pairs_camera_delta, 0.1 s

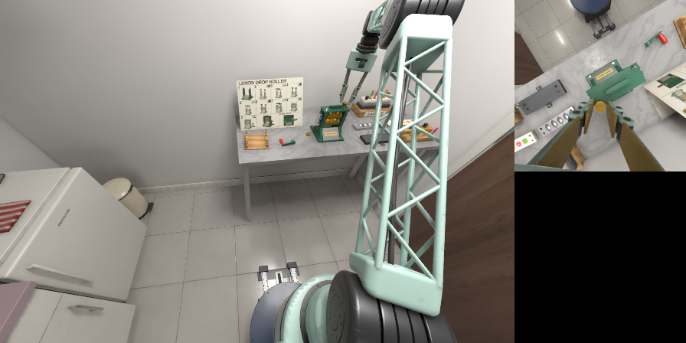R 512 -417 1035, 0 65 76, -86 -39 33, 33. Base. Camera 741, 0 -65 -76

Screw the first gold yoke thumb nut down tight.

position x=+0 y=+5 z=+7 rotation rx=+0.0 ry=-0.1 rz=-0.1 | base forward=+0 left=+0 turn_left=+0.0
